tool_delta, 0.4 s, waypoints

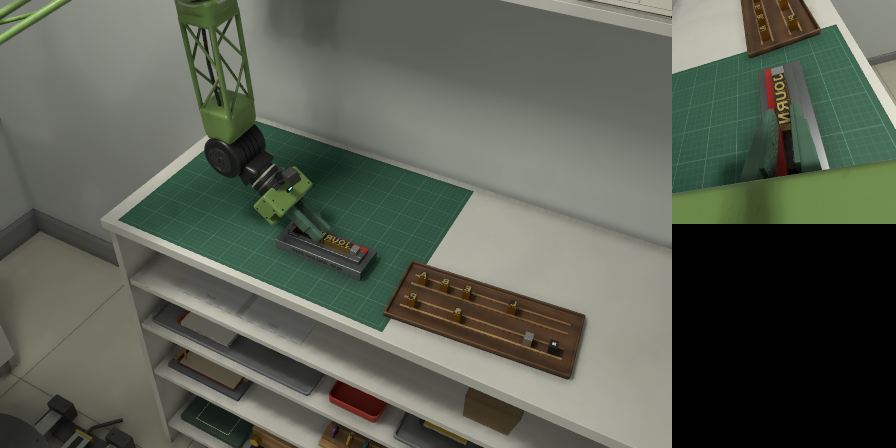R -11 879 979, 71 58 -40, -49 0 -87, 16. Base. Camera 924, 1 65 76, 100 -1 0

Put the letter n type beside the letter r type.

R499500502500500500510 B500500500
